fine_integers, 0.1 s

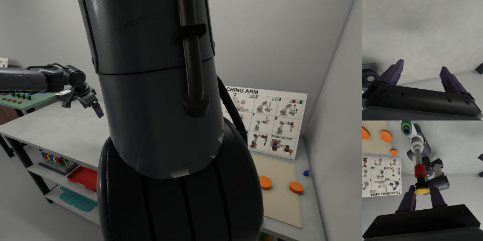R 360 -45 372, 57 31 -76, -45 89 3, 36. L 347 379 209, 32 25 -91, 4 96 28, 94. Base. Camera -113 -387 585, 74 44 -51, 49 -87 -5
36034,-4513,37165,-5496,23804,2447,3580,34687,37927,20940,1276,27901,3918,9400,0,0,0

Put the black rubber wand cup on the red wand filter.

35994,-4423,36766,-5510,23817,2452,124,34688,37931,20943,1277,27900,3921,9400,12,7,0
